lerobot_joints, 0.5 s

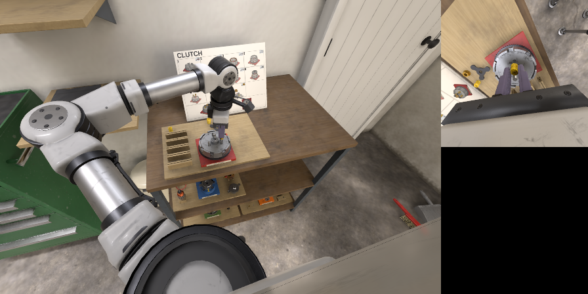R joints -37 102 86 112 78 89 37, 666 -155 127, 0 0 -100, -93 38 0, 16. Torso joints 655. Camera 243 -22 582, 61 -18 -77, -29 -96 0
{"j1.pos": -37.1, "j2.pos": 101.6, "j3.pos": 86.4, "j4.pos": 112.4, "j5.pos": 78.0, "j6.pos": 88.9, "j7.pos": 36.7, "grip.pos": 15, "t1.pos": 655.3}

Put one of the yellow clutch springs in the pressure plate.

{"j1.pos": -37.0, "j2.pos": 100.2, "j3.pos": 87.0, "j4.pos": 112.6, "j5.pos": 79.5, "j6.pos": 88.9, "j7.pos": 36.4, "grip.pos": 0, "t1.pos": 655.3}
